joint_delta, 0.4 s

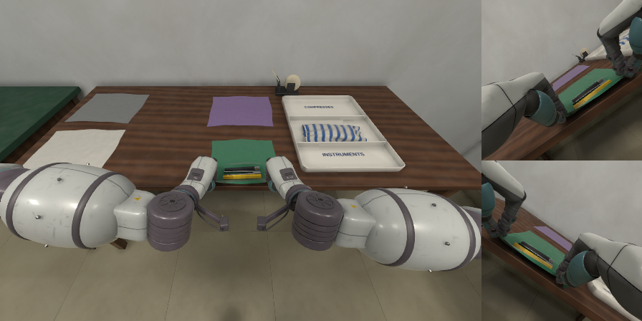R joints 82 54 -83 143 -6 -81 82, 578 -94 839, 44 6 -90, 89 12 45, 0, tips 20 48 154, 28 63 155, 6 61 154. L joints 107 52 -109 143 -5 -86 98, 579 93 839, 45 -3 -89, -89 11 -45, 0, tips 16 -50 154, 26 -61 154, 5 -65 155. Torso joints 375. Base. Head 0 49. Camera 232 0 1322, 66 0 -75, 0 -100 0

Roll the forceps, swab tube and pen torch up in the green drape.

R568494525477692500446500t504529489i500481493m500492496 L562503533478693553444500t508472489i503515493m501509495 B500500500 E500500
